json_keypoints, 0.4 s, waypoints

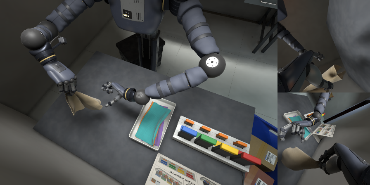R 600 -94 368, 42 -3 -91, 8 100 0, 0, tips 17 35 124, 24 50 126, 6 49 124, -10 43 56, -22 41 51. L 508 -22 201, 56 -74 -38, 80 60 0, 86, tips 15 4 124, 23 -97 126, 6 -97 125, -10 -40 66, -21 -39 59. Base. Camera 763 309 891, -43 -22 -88, -36 93 -6
{"right": {"points": [548.8, -90.3, 476.1, 598.8, -104.2, 367.5, 600.5, -84.3, 367.5], "thumb": [16.7, 34.7, 124.3], "index": [24.3, 50.0, 125.5], "middle": [5.7, 49.1, 124.4], "ring": [-10.1, 43.0, 56.1], "little": [-21.7, 41.5, 51.1]}, "left": {"points": [440.9, 67.4, 246.2, 549.9, 10.2, 200.9, 465.2, -53.3, 201.1], "thumb": [15.0, 3.7, 124.2], "index": [23.5, -97.0, 125.5], "middle": [6.4, -97.4, 125.2], "ring": [-9.8, -40.0, 65.8], "little": [-21.0, -39.4, 59.4]}, "base": [0.0, 0.0, 0.000]}

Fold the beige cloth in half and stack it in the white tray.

{"right": {"points": [536.9, -91.6, 463.5, 604.8, -104.2, 364.8, 605.8, -84.2, 365.0], "thumb": [16.6, 51.9, 117.9], "index": [21.3, 40.7, 121.7], "middle": [5.8, 43.2, 120.8], "ring": [-10.7, 42.6, 55.6], "little": [-20.9, 40.7, 51.8]}, "left": {"points": [412.3, 30.5, 247.7, 531.3, 0.6, 201.5, 464.0, -80.9, 201.8], "thumb": [15.0, 3.6, 124.3], "index": [23.4, -96.7, 125.3], "middle": [6.3, -97.6, 125.2], "ring": [-9.9, -40.0, 65.4], "little": [-20.7, -39.3, 59.4]}}
